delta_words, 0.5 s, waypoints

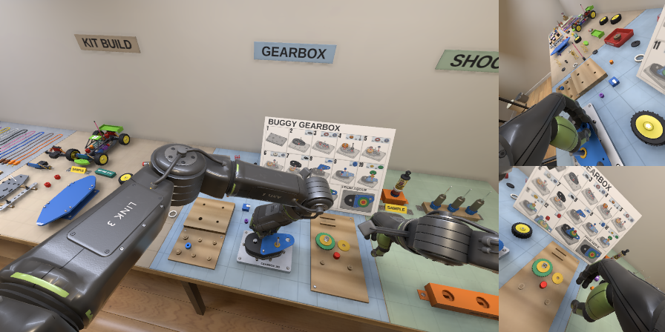R 315 513 291, 0 100 -1, 21 1 98, 30, tips 15 25 124, 24 69 126, 6 69 125, -10 40 66, -21 39 59. L 50 558 359, 2 100 0, 98 -2 -21, 9, tips 16 -35 123, 23 -58 124, 6 -59 125, -10 -40 58, -21 -40 53. Base. Camera 626, 0 65 76, 100 0 0

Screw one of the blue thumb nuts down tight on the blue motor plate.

R right 0 tipaway 0 open 1t500500500i500500500m500500500r500500500l500500500 L left 1 near 2 tipaway 1 cw 63 close 9t501487496i500503499m500505498r500500500l500498498 B500500500
